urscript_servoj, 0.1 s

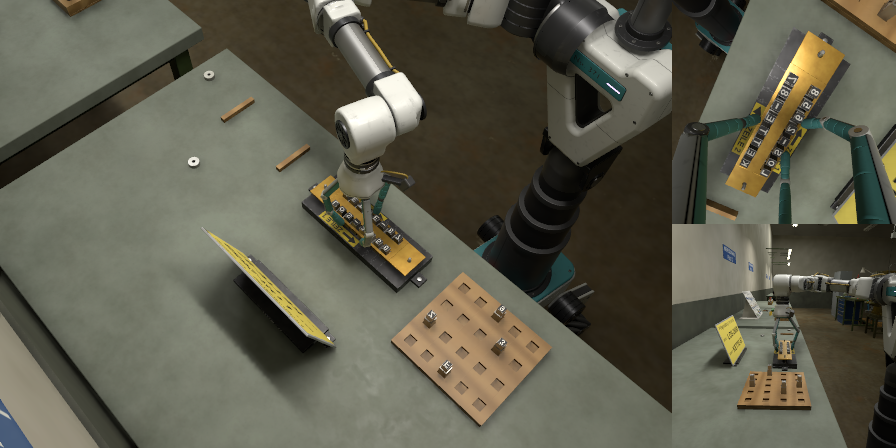R joints 100 45 -93 127 94 -87 72, 484 -114 44, -1 2 -100, 99 16 0, 65, tips 0 -46 199, 30 19 199, -30 20 199. Torso joints 310. Base. Camera 878 383 1090, -29 -43 -85, -83 56 0
servoj([1.7391, 0.7901, -1.6270, 2.2170, 1.6421, -1.5266, 1.2646])
rq_move(160)
set_thumb([0.000, -0.046, 0.199])
set_index([0.030, 0.019, 0.199])
set_middle([-0.030, 0.020, 0.199])
set_torso([0.310])
set_base([0.000, 0.000, 0.0000])

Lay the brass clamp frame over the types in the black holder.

servoj([1.7383, 0.7897, -1.6267, 2.2151, 1.6435, -1.5264, 1.2630])
rq_move(154)
set_thumb([0.000, -0.047, 0.199])
set_index([0.032, 0.020, 0.199])
set_middle([-0.032, 0.021, 0.199])
set_base([0.000, 0.000, -0.0002])
